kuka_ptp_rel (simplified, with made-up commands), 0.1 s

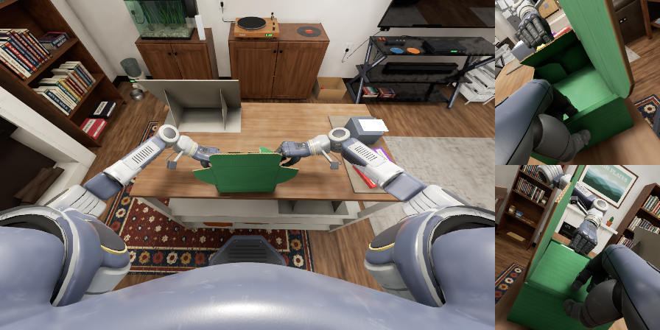R joints 58 57 -99 72 134 -70 -89, 407 -117 917, -16 52 -84, 8 85 52, 6, tips 15 30 124, 16 58 124, 7 44 75, -10 40 66, -22 39 60. L joints 55 54 -93 76 107 -71 -74, 403 121 872, -16 -22 -96, -3 98 -21, 0, tips 17 -36 123, 17 -55 124, 6 -46 62, -10 -43 56, -22 -42 51. Torso joints 635. Base. Head 0 60. Camera 71 -1 1483, 51 0 -86, 0 -100 0

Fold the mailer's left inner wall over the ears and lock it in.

R: PTP_REL {A1 -1.05, A2 1.11, A3 -0.53, A4 0.95, A5 -1.53, A6 1.49, A7 1.94}
R: GRIP(9.2)
